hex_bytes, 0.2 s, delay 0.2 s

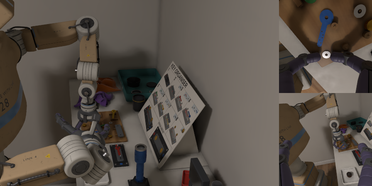R -146 584 982, -24 7 97, 92 33 20, 126, tips 0 -74 146, 0 74 147. L -180 886 1350, -1 100 0, 95 1 -30, 16, tips 0 17 130, 0 -16 131. Base. Camera 1716, 1 44 90, 100 -3 0

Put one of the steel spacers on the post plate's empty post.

8008008008008008000008008008008008008007FC80F803800800800E09800800800800800800800800800
